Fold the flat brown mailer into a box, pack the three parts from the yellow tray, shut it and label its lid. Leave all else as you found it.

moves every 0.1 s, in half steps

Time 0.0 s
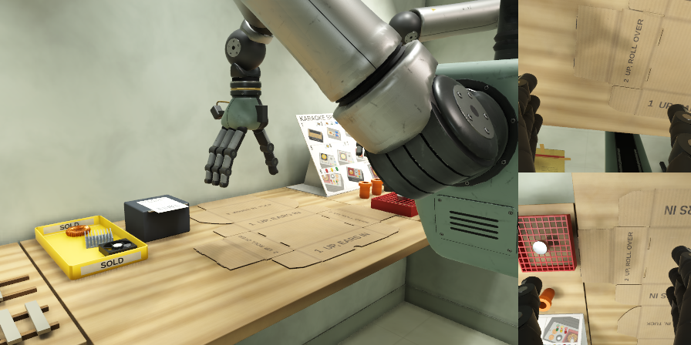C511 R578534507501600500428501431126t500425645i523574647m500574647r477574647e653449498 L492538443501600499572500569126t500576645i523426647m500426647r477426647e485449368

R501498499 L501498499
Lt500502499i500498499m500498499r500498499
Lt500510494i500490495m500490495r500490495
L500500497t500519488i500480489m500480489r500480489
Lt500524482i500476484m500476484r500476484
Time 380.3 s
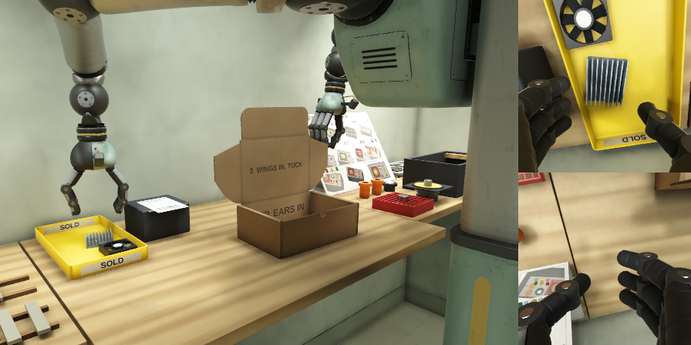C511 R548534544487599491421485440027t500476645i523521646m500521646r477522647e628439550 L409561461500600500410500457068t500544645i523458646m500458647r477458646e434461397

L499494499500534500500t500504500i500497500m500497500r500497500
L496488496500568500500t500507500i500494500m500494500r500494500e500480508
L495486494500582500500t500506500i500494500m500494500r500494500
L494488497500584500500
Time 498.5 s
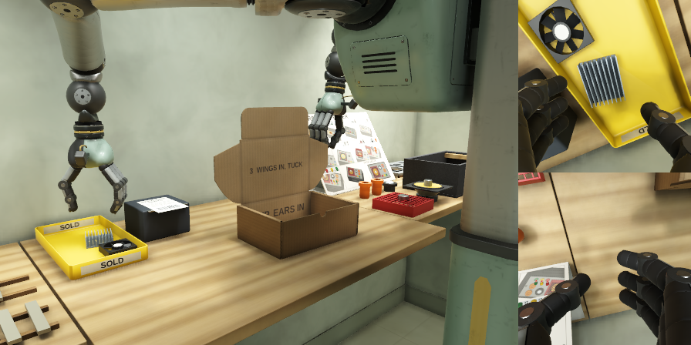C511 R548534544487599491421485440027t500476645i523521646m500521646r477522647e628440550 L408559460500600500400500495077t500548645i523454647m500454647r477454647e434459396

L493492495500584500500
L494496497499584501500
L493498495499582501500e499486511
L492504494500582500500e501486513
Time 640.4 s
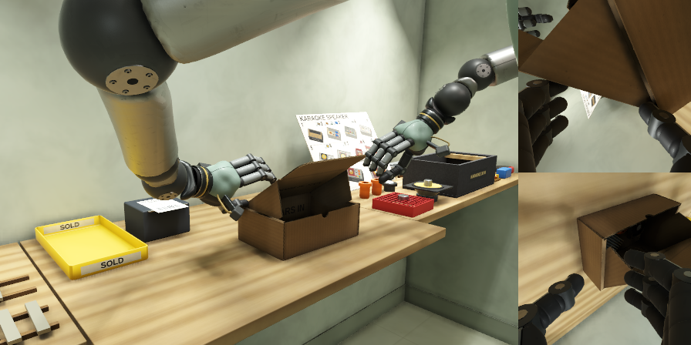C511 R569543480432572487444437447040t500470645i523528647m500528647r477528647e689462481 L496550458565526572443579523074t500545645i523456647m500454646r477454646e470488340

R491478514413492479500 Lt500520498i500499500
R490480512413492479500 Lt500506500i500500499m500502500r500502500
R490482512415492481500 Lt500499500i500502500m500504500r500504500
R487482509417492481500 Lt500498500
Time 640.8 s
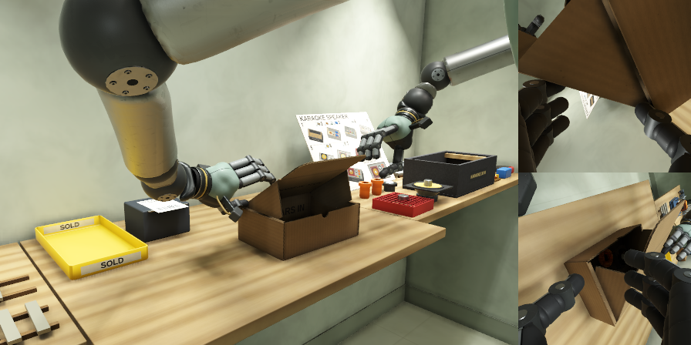C511 R568539482444557440434425490040t500470645i523528647m500528647r477528647e673462488 L495551458564526572443579522066t500539644i523453646m500456646r477456646e470488340

R484484501426492484500 Lm500502500r500502500
R474484489452496489500 Lt500504500i500504500r500499500
R467484482483498496500 Lt500507501i500503500m500499500
R477488483 Lt500508501m500498500r500498500
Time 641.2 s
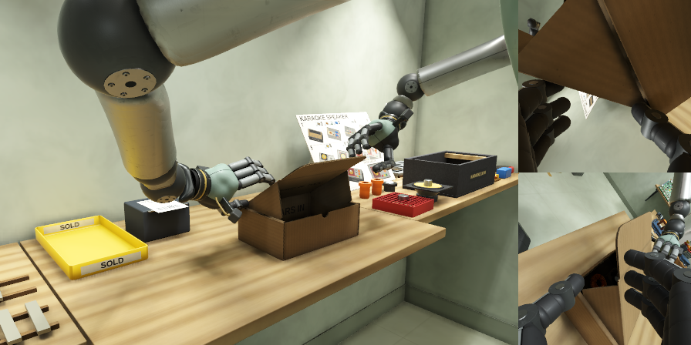C511 R562536480449541424430429509040t500470645i523528647m500528647r477528647e658467491 L495552458564526572443579522063t500537644i523453646m500457646r477457646e470488340

Lt500509501i500502500
Lm500498500r500498500
Lt500509501
hold
Li500501500m500499500
R492500491
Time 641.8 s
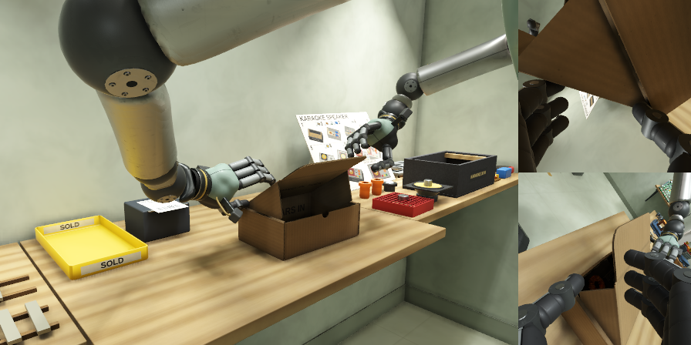C511 R561536479449541425430429508040t500470645i523528647m500528647r477528647e658467491 L495552458564526572443579522065t500538644i523453646m500455646r477455646e470488340

R475500479
R463498469
R458498466500498500500
R459500464e470506503
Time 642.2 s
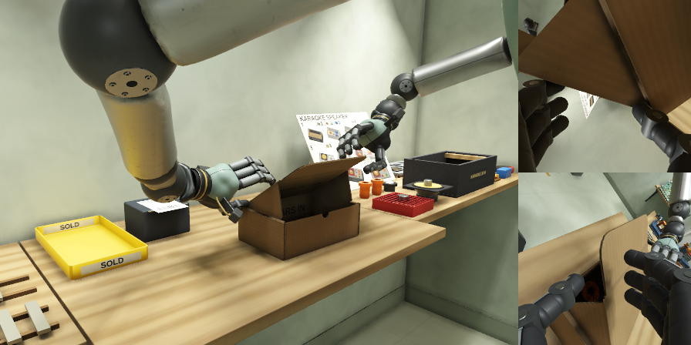C511 R554536474450541424430429508040t500470645i523528647m500528647r477528647e654469491 L495552458564526572443579522066t500538644i523453646m500455646r477455646e470488340

R459500464
R470498473
R485498487 Lt500510500
hold
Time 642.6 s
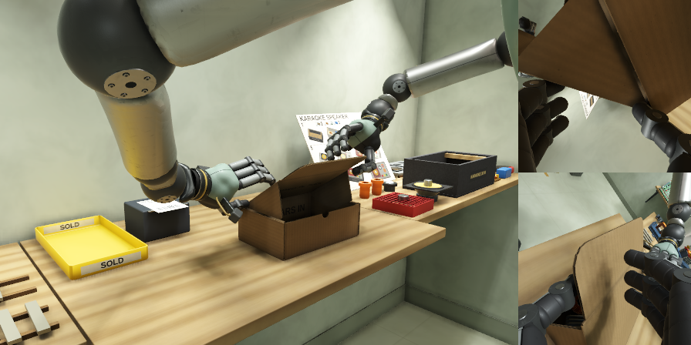C511 R548536469450541424430429508040t500470645i523528647m500528647r477528647e651470491 L495552458564526572443579522066t500538644i523453646m500455646r477455646e470488340

hold
hold
hold
R511500498525498521500t500501500i500498500m500498500r500498500 Lt500509501r500499500
R519500494552498542500t500505500i500495500m500494500r500494500 Lt500510501i500500501m500499500
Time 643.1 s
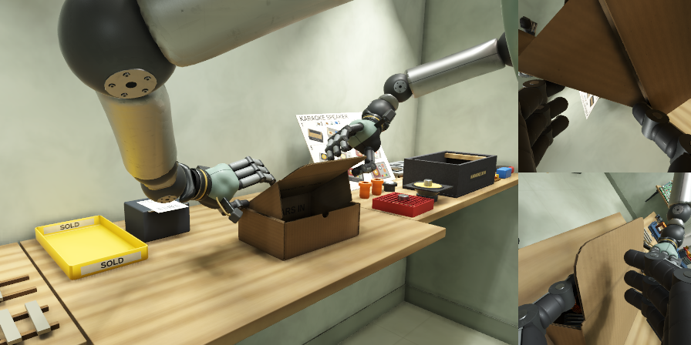C511 R548536469449542425431428507040t500470645i523528647m500528647r477528647e654470491 L495552458564526572443579523066t500538644i523453646m500455646r477455646e470488340

R520498490568500554500t500508500i500491500m500491500r500491500 Lt500512501i500499500m500497500r500497500
R518500487572500559500t500510500i500495500m500494500r500495500 Lt500513501i500498500r500497500
R513512485575500561500t500505500i500495500m500494500r500495500e582506477 Lt500514501m500497500
R512524484578500564500t500505500i500500499r500496500e575520472 Lt500516500
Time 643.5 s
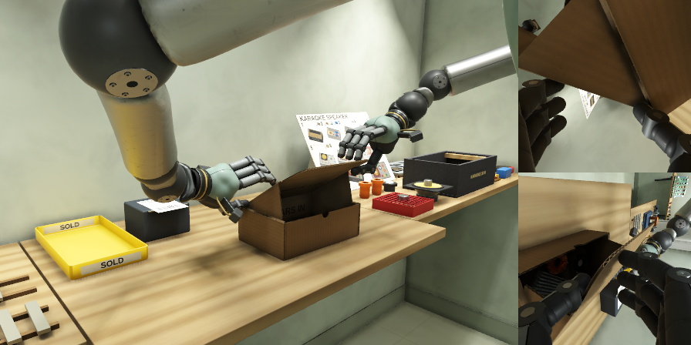C511 R551536467430550449464414464025t500477645i523522647m500520647r477521647e673469487 L496552458564526572443579523069t500539645i523452647m500452646r477452646e470488340

R509532486580500567500t500505499i500496499m500497499r500497499e559532473 Lt500518500
R506538492583500567500t500516494i500489497m500493497r500493497 Lt500520499
R500544497585500569500t500525488i500482495m500488495r500488495 Lt500521499
R497542500575500559500 Lt500523499
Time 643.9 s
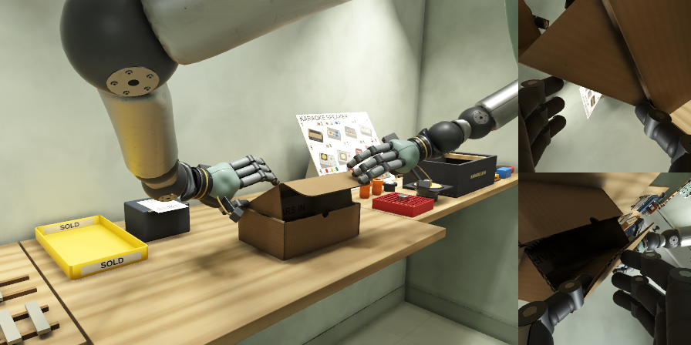C511 R552544465407529477505448415013t500482644i523525647m500513644r477513644e682479481 L496551458565526572443579523072t500541645i523451647m500451646r477452646e470488340

R499516501516502512500t500520491i500479494m500493498 Lt500524498
R500490500456502464500t500515494i500478493m500496499r500497500e498460513 Lt500526498
R503482500432500443500t500510496i500483495r500500501 Lt500528497
R509490492435500443500t500506498i500489497m500496499r500502502 Lt500529497
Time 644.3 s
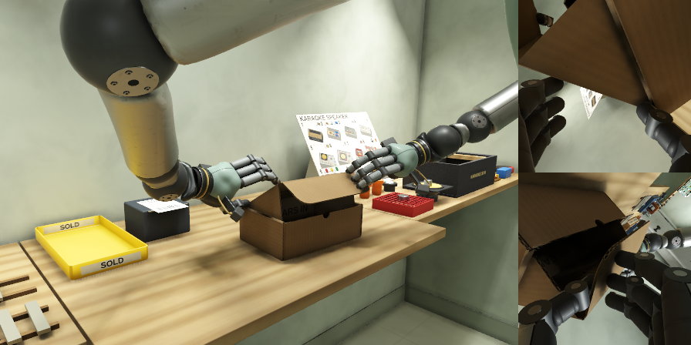C511 R552545465411536472497434425004t500488642i523518646m500509643r477506643e680477483 L496551458565525572443579523074t500543645i523451647m500451646r477452646e470488340

R521494473443500449500t500502500i500494499m500501501r500504502 Lt500530496
R532492449448498452500t500500501i500497499m500502501r500505502 Lt500531496
R531486433463498445500i500497500 Lt500532495
R519482429480496434500t500500501i500499500m500502502r500503502 Lt500534494
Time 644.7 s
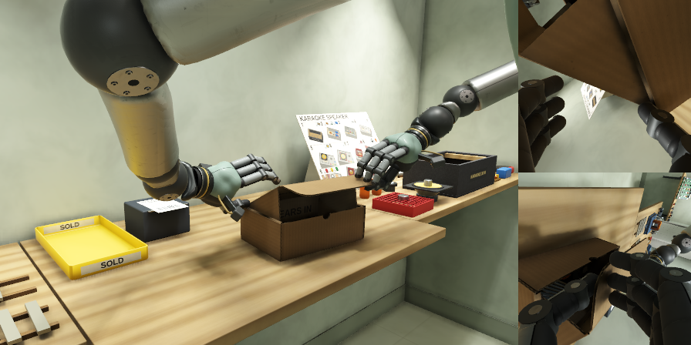C511 R558544455428553455468417453006t500487643i523514645m500510644r477511645e678471485 L497550458565525572443579524076t500545645i523451647m500451646r477452646e470488340

R503480427498490421500t500499501e382434543 Lt500534494
R492482429511488411500t500495502i500503501m500506502r500505502e324426542 Lt500533493
R480482440517488417500t500495501i500504501r500505501 Lt500534493
R473484446515488424500i500503501
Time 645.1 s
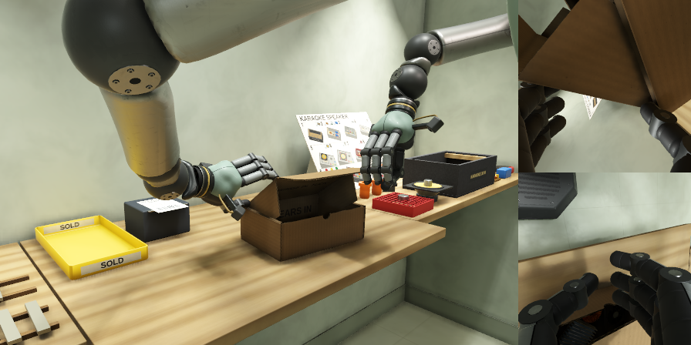C511 R559541442467582453434444449011t500485645i523515646m500514646r477514647e647458492 L497550458565525572444579524078t500546645i523451647m500451646r477452646e470488341

R461488452513488431500r500502500 Lt500535492
R442492458511490444500 Lt500514499i500501500m500501500r500501500
R428496463508492452500e311460415 Lt500503500i500503500m500503500r500503500
R424498470508494455500e322464391 Lt500497500i500505500m500505500r500505500e501504507
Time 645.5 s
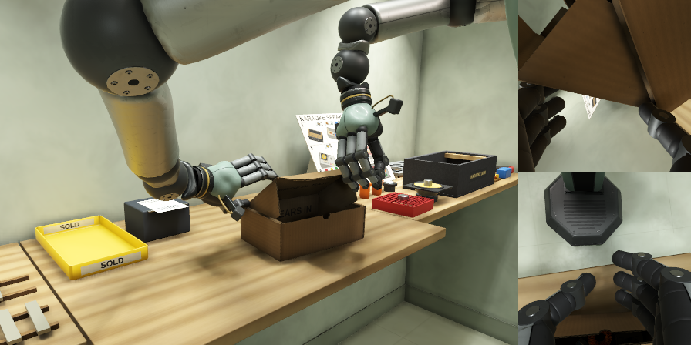C511 R548539432515590460421487440017t500482645i523517647m500517647r477517647e604448481 L496551458565525572444579523073t500543645i523450647m500452646r477452646e470488341

R440498479507494469500 Lr500504500
R471496486503496486500 Li500505500m500501500r500501500
R499498496 Lt500508500i500504500m500499500r500498500
Lt500510500i500503500m500498500
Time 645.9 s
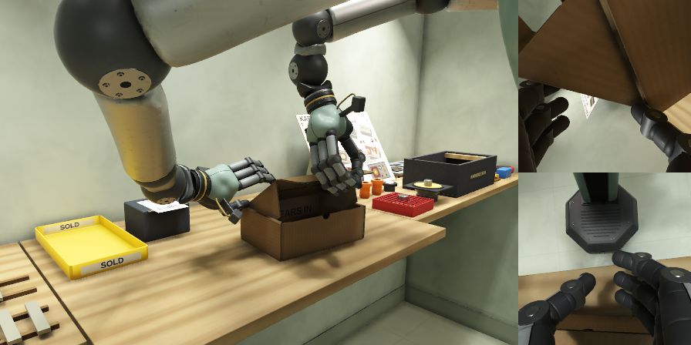C511 R540539429530588463422501438017t500482645i523517647m500517647r477517647e587445468 L496552458565525572444580523064t500537645i523450646m500455646r477455646e470487341

Lt500511500m500498500r500497500
Li500501500m500498500
Lt500510501m500498500
R501502499 Lt500511501
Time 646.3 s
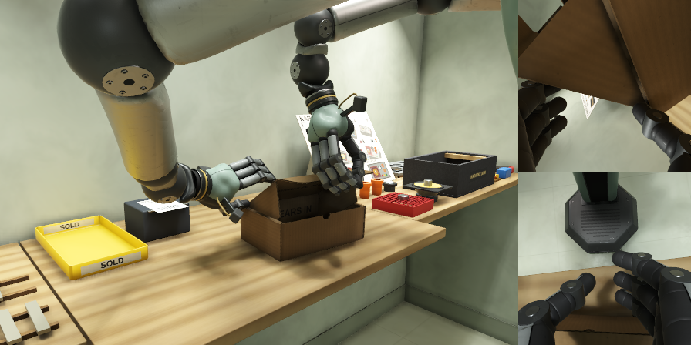C511 R540539429529588463422500438017t500482645i523517647m500517647r477517647e587445468 L496552458565525572444580523067t500538644i523451646m500453646r477453646e470487341

Lr500499500
hold
hold
R486510499501510501500e493504495 L505516493m500499500
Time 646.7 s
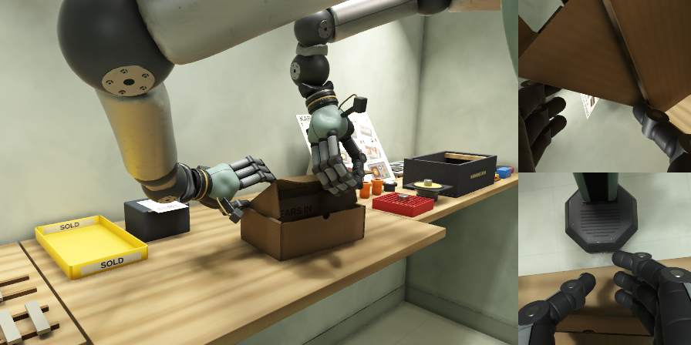C511 R540540429529588463421500438017t500482645i523517647m500517647r477517647e587446468 L496552458565525572444579523068t500538645i523451646m500452646r477452646e470487341

R472522502503518503500e490504492 L505518493494500497500
R473534509507512505500
R481542515512504508500 L507518493
R482540522518502514500 Li500501500
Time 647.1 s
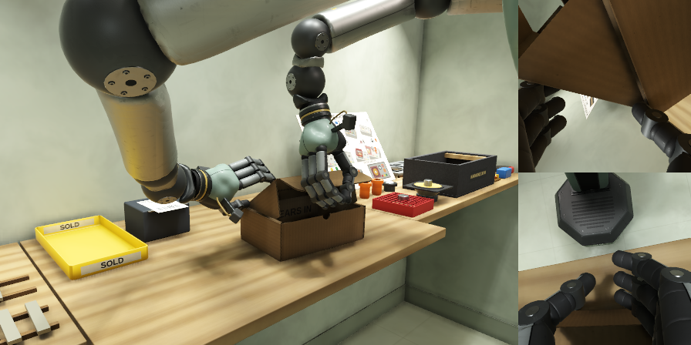C511 R535548430523592467417501444017t500482645i523517647m500517647r477516647e585448466 L496552458565525572444580522068t500538645i523451646m500452647r477452646e470488341

R479536527522502515500 Lt500512500
R477534532527502518500
R475530531530502521500
R466518537532502523500
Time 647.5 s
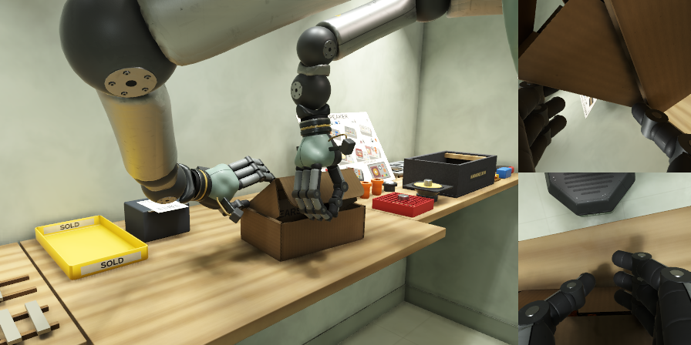C511 R529555436510598486417501444017t500482645i523517647m500517647r477516647e585449466 L495552458565525572445580522068t500537644i523450646m500452647r477452646e470488341

R461506541532502523500r500501500
R472500531530502521500
R485498522529502520500 L508518490499502501500
R495496513523500517500 L512520486505502509500
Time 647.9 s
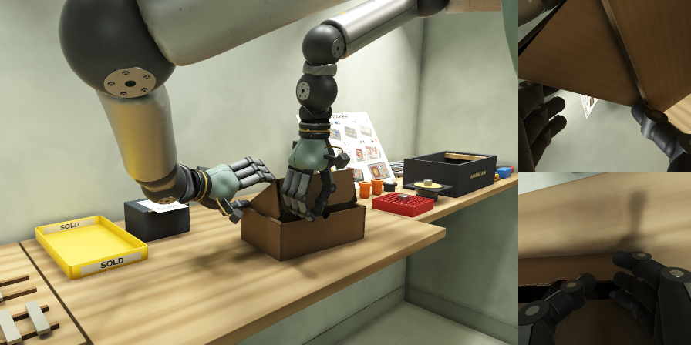C511 R524556442496600507417501445017t500482645i523517647m500517647r477517647e584447465 L496552458565525572444579523067t500537644i523450646m500452647r477452646e470488341

R500498506519500515500 L515522484513502515500
R503502500516500512500 L517526480520500517500
R504504499515500511500 L517528480522500518500
R503502497514500509500 L517530480520502519500
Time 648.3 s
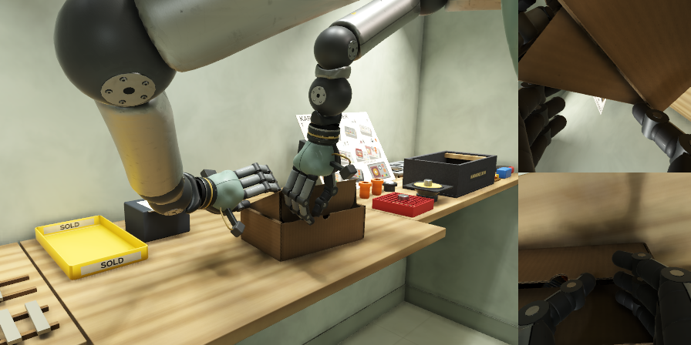C511 R524557442489598517417500444017t500482645i523517647m500517647r477518647e583446464 L497553457562521576435567535068t500538644i523452646m500452647r477452646e470490338

R504500496510500508500 L517530480518502516500
Rr500499499 L514528482509500510500
hold
R498496504501502501500
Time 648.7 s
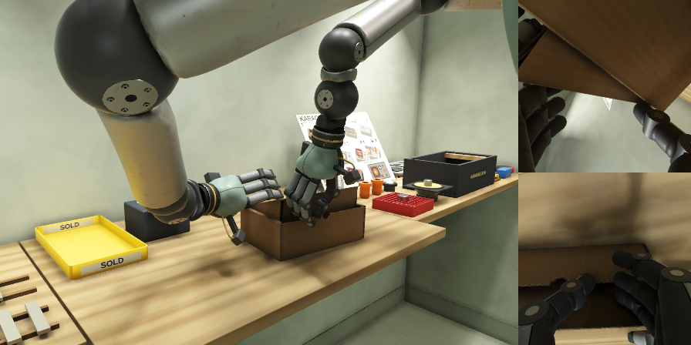C511 R524558441486597521417500444017t500482645i523517647m500517647r477518647e582446463 L498554456560517578430558541070t500539644i523454646m500452647r477452646e471491337

Rr500498499 L509524489
hold
R501494501
R507492493494502497500 L510526488498502504500
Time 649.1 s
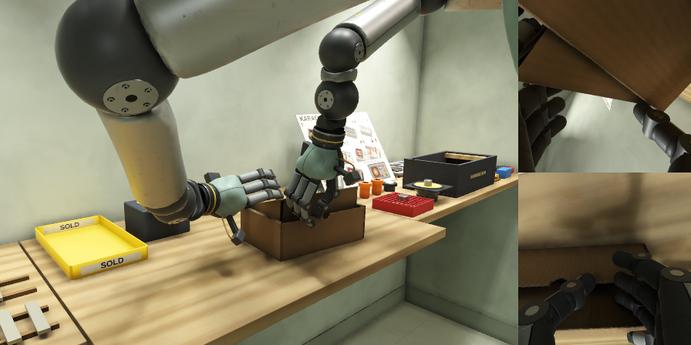C511 R524557440486597521417500444017t500482645i523517647m500517647r477518647e582446463 L498554456560517578429557542070t500539644i523454646m500452647r477452646e471491337

R519484485488502492500r500498499 L511528485503502506500
R540470496482500489500 L512530484507500510500
R557458515481500488500 L514532482509500513500
R553458538482500489500r500500501 L514534482512500513500
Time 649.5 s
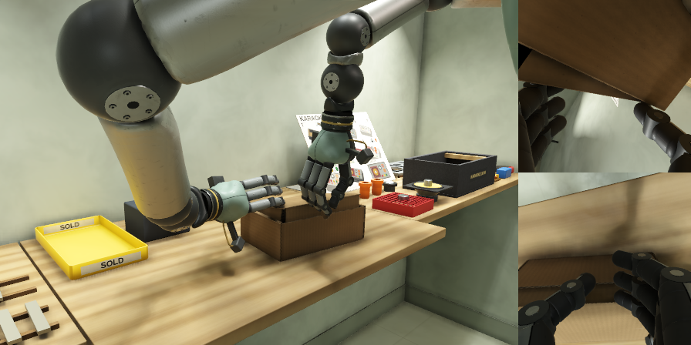C511 R532552440493599511417500445018t500482645i523517647m500517647r477516646e589443469 L499555455559514580425547547070t500539644i523454646m500452647r477452646e472493336

R536468557486500491500r500501501 L512534484509500510500
R514478571489500491500e539484524 L511530485501500504500
R502486582492500494500e528486515
R496494582493500495500 L506526489
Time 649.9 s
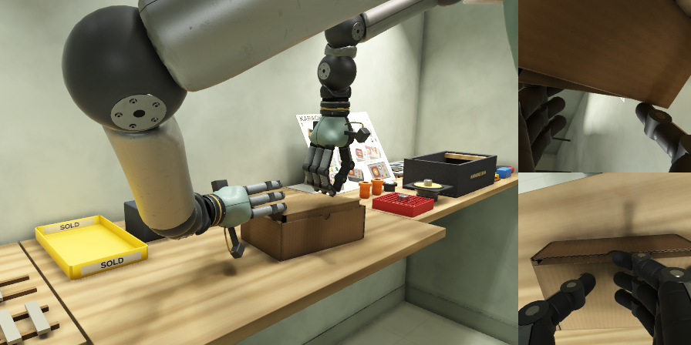C511 R536547457499600502417500444018t500482645i523517647m500517647r477517647e598440475 L499556454558511581422537551072t500541644i523454646m500452647r477452646e473495336

R498504569494500497500
R501524545
R502542517
R501542501
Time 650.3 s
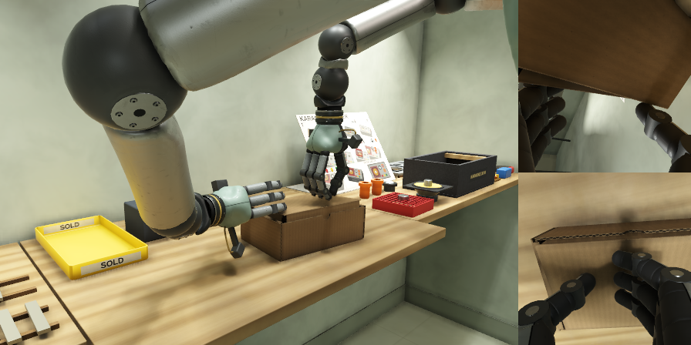C511 R536552465500600500417500444018t500482645i523517647m500517647r477517647e600443477 L499556454558511581422537551072t500541644i523454646m500452647r477452646e473495336

R501532499
R500522500
R501520501 L506526489490500495500t500506500i500502500m500503500r500503500
R501518501i500501500 Lt500511500i500499500m500499500r500499500
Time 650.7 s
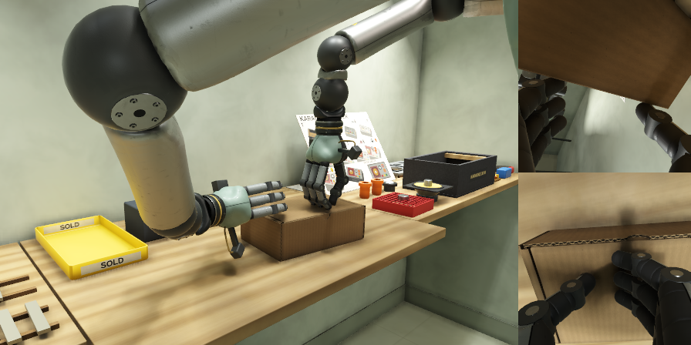C511 R536558465500600500417500444017t500482645i523516646m500517647r477517647e598447477 L500556454558511581422536551071t500542644i523453646m500453646r477453646e473495336

R501514501 Lt500513500
R501510501 Lt500515500
Lt500516500
Lt500516499
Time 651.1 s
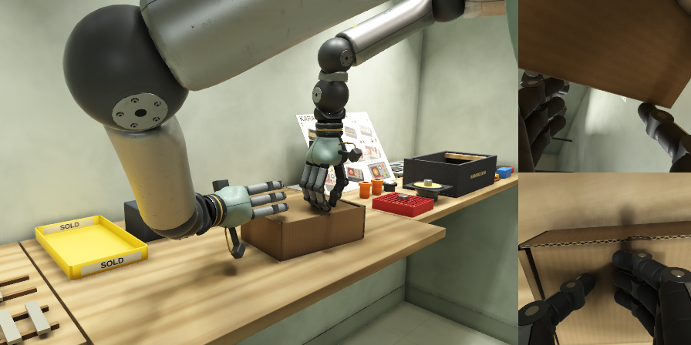C511 R536558465499600501417500444017t500481645i523517646m500517646r477516646e598448477 L500556453558511581422536551076t500544645i523452646m500451647r477452646e473495336

Lt500517499
R503506503t500499500i500501500m500502500r500502501 L498522491t500509500i500502500m500502500r500502500
R507488505t500498500r500503501 L485502481488492487500t500501500i500506500m500505500r500506500
R512468508m500502500 L467478470488484478500t500496500i500509500m500509500r500509500
R515454511t500499500 L455456463493478477500t500493500i500511500m500511500r500511500
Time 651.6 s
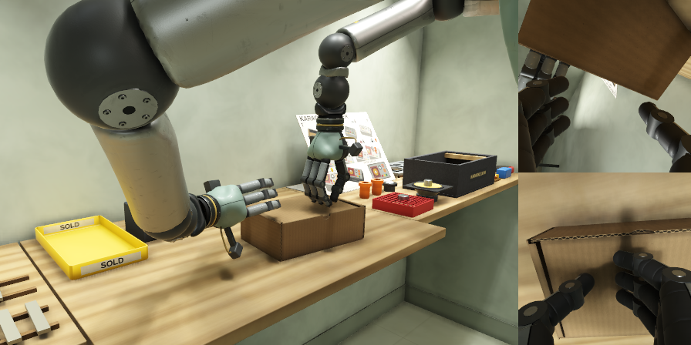C511 R536556466500600500417500445020t500480645i523518646m500518647r477518647e600446478 L496555451554510583422544545072t500545645i523456646m500455647r477456646e472494330

R522452512r500500499e522464507 L459440470497476479500t500492500i500511500m500512500r500511500
R535462530 L463454477496466469500t500491500i500512500m500512500r500512500
R543476544m500499500r500499500 L462472491496456460500t500490500i500512500m500512500r500512500e512512462
R546486553 L462490500496448455500t500488500i500512500m500512500r500512500e517524474
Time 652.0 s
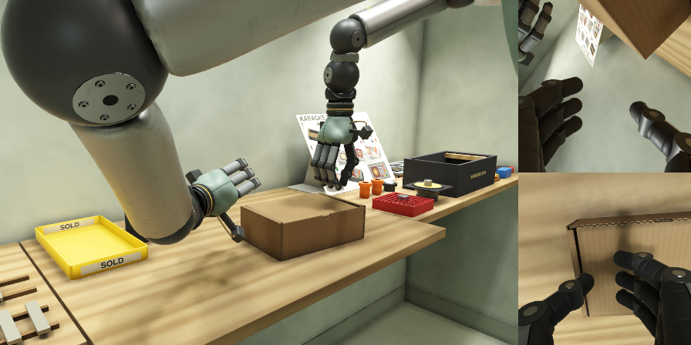C511 R544547473500600500417500445021t500480645i523518646m500518647r477518646e608440481 L485545447529502596427565520045t500534645i523472647m500471647r477471646e473492318

R543486553 L460496507497444452500t500488500i500510500m500511500r500510500e518530484
R544486552 L460500507495442450500t500492500i500505500m500505500r500505500
R546486550 L460500507497442449500t500494500i500504500m500504500r500504500
R546486553 L459500508497442449500t500496499i500502500r500501500
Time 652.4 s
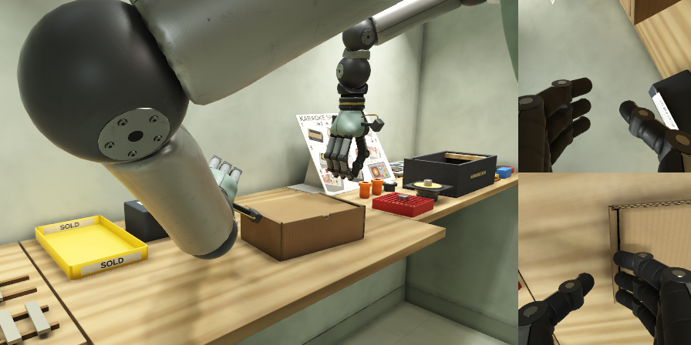C511 R553544485500600500417500444020t500480645i523518646m500518646r477518647e618437485 L475545448487503599454588491028t500524645i523479646m500479647r477479646e477498315

R542488549 L460500510497442452500t500490497i500505499m500506499r500505499
R528492531 L463502512495440450500t500497499i500501500m500501500r500501500
L465506513495444453500t500500501
L467516514496452460500
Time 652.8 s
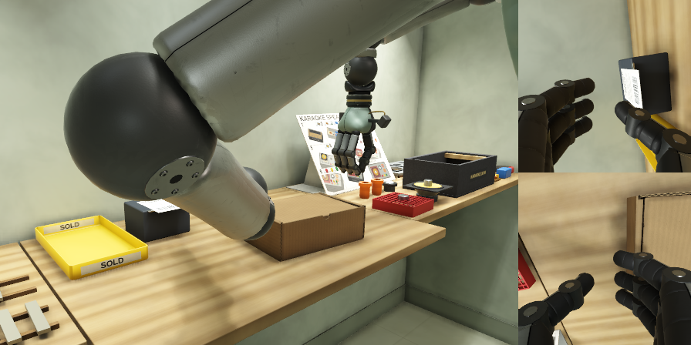C511 R557543490500600500417500444020t500480645i523518646m500518646r477518647e624436486 L465547450451518586495597477022t500520645i523481646m500481646r477481646e480506319

L468524516497462467500t500502501e513530547
L475536517497472476500i500499500e512526546
L481542520498482486500
L486546521498486489500
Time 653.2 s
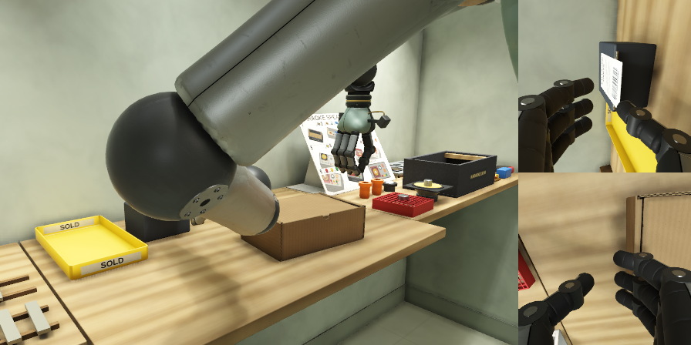C511 R557543490500600500417500444020t500480645i523518646m500518646r477518647e624436486 L460554454440527576514596476023t500522645i523480646m500481647r477480646e483512328

L488542516498486489500
L494526508
hold
L501500499500500500500
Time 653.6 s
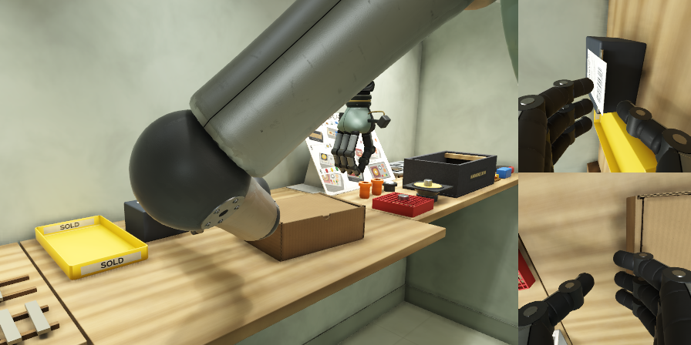C511 R557543490500600500417500444020t500480645i523518646m500518646r477518647e624436486 L458561456437531571520595476024t500522645i523480646m500481647r477480646e486515332

hold
L503498500
hold
R503498500 L503496500
hold
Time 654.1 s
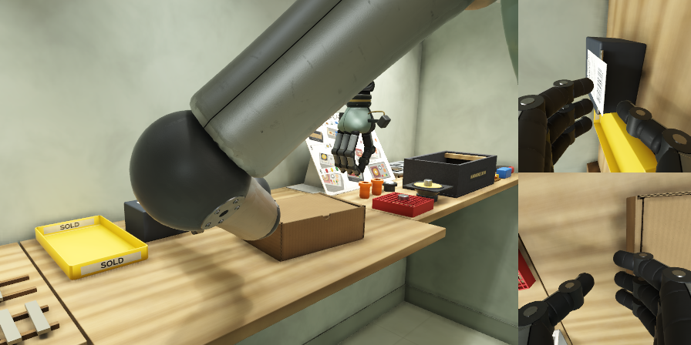C511 R557543490500600500417500444020t500480645i523518646m500518646r477518647e624436486 L458561456437531571521595476024t500522645i523480646m500481647r477480646e486515332

hold
hold
L491500511
L482504522
R503500500 L479506525
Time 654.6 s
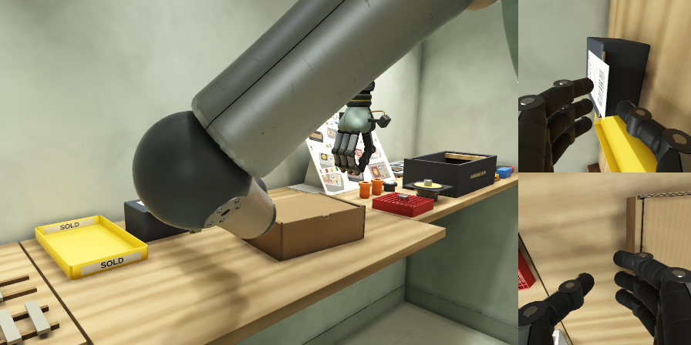C511 R557543490500600500417500444020t500480645i523518646m500518646r477518647e624436486 L456561458437531571520595476024t500522645i523480646m500481647r477480646e486516334

L479506522
L485502516
L488500514e498496518
L490500512
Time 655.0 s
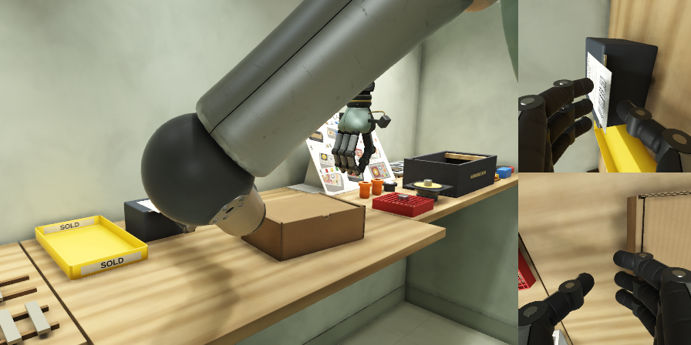C511 R558543490500600500417500444020t500480645i523518646m500518646r477518647e624436486 L452562463437531571521595477024t500522645i523480646m500481647r477480646e486516338

L491500511
L495500507
hold
hold
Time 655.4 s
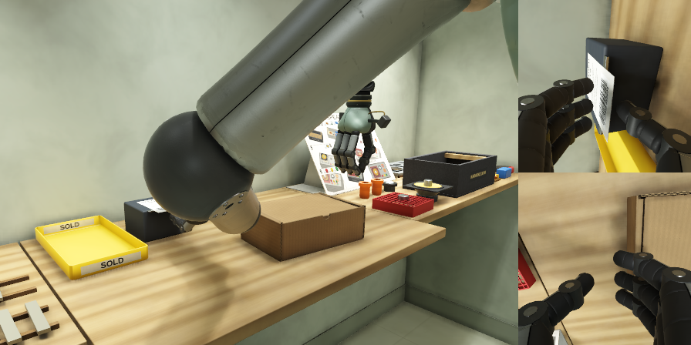C511 R557543490500600500417500444020t500480645i523518646m500518646r477518647e624436486 L450563465437531571520595476024t500522645i523480646m500481647r477480646e486516340

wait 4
L503498497
hold
hold
hold
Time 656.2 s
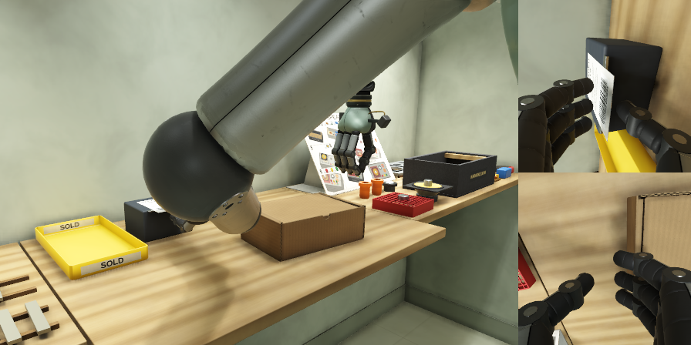C511 R558543490500600500417500444020t500480645i523518646m500518646r477518647e624436486 L450563464437531571520595476024t500522645i523480646m500481647r477480646e486516339

Lt500479495m500516495
Lt500475492m500518493
Lm500517492
Lt500486494m500515492
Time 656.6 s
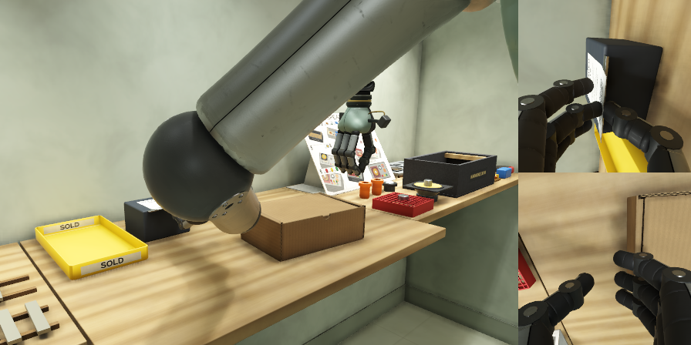C511 R557543490500600500417500444020t500480645i523518646m500518646r477518647e624436486 L450563464437531571520595476000t500505642i523480646m500492643r477480646e486516339

L501498499t500483490m500516491
Lt500479488
Lt500480489
Lm500518490
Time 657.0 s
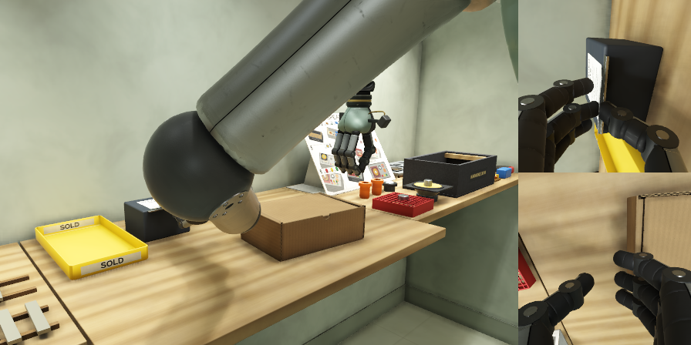C511 R558543490500600500417500444020t500480645i523518646m500518646r477518647e624436486 L450563464437531571520595477000t500501641i523480646m500489643r477480646e486516339

Lt500484490m500520490
hold
hold
L503486497
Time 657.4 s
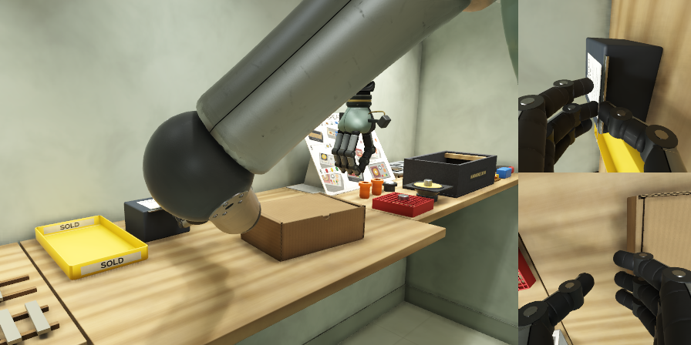C511 R558543490500600500417500444020t500480645i523518646m500518646r477518647e624436486 L450563464437531571520595476000t500501641i523480646m500489643r477480646e486516339

L506474495
L508462490
L510456488
L512446486
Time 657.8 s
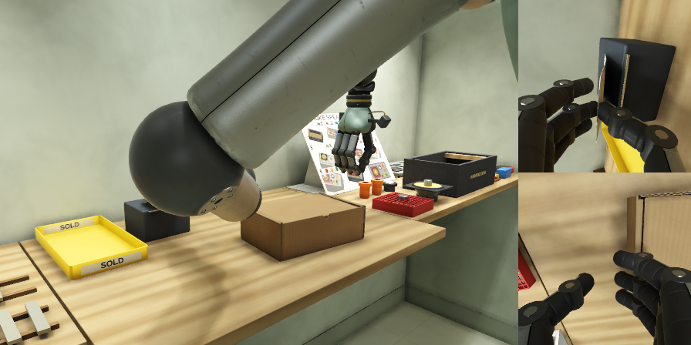C511 R558543490500600500417500444020t500480645i523518646m500518646r477518647e624436486 L452555463437531571521595476000t500501641i523480646m500489643r477480646e484514336

L515438487500502500500e481476479
L515430481500512500500e472460463
L518426478500524500500e467448443
L531428477501540501500e466436431
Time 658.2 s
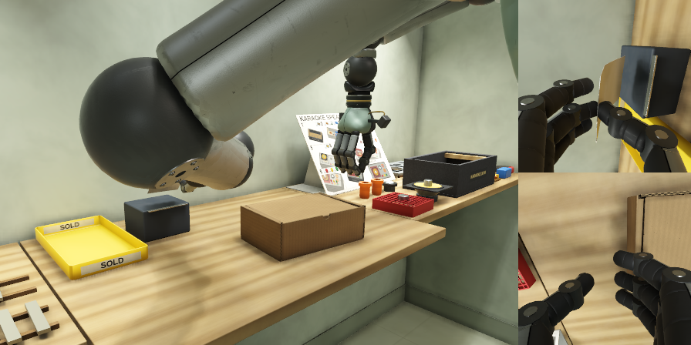C511 R557543490500600500417500444020t500480645i523518646m500518646r477518647e624436486 L454542460444531577518595475000t500501641i523480646m500489643r477480646e479505328

L548440481500554500500
L571462489500566500500
L592486500499572499500
L603498509499576499500
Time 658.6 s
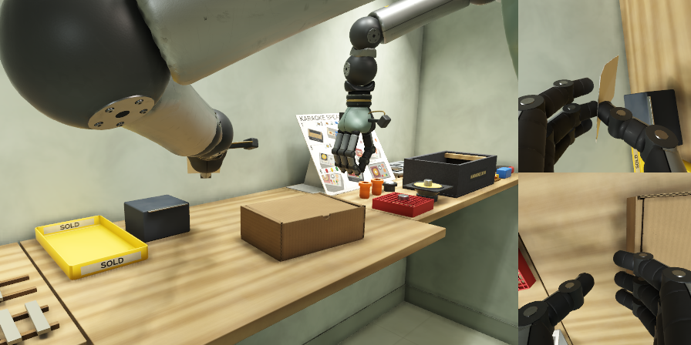C511 R557543490500600500417500444020t500480645i523518646m500518646r477518647e624436486 L472533458490531594503595469000t500501641i523480646m500489643r477480646e474493316

L604502513500576500500
L606504512500576500500
L608502512500576500500e487494560
L608502515499576501500
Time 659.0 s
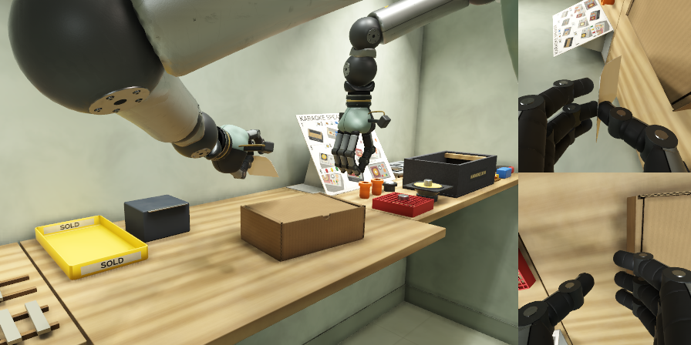C511 R557543490500600500417500444020t500480645i523518646m500518646r477518647e624436486 L496534461541531586486595472000t500501641i523480646m500489643r477480646e472491322

L610502516499576501500
L610502516499576499500
L603500517499572499500
L565498511500544500500
